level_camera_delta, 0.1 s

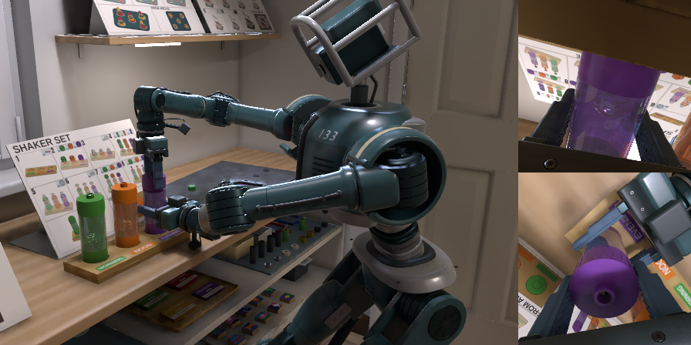R -264 396 1268, 0 100 0, 49 0 -87, 59. L -274 467 1276, -80 0 59, -59 1 -80, 56. Base. Camera 558, 0 28 96, 100 -1 0

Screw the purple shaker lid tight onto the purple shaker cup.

R500503500500504500490 L500500500500500500490 B500500500
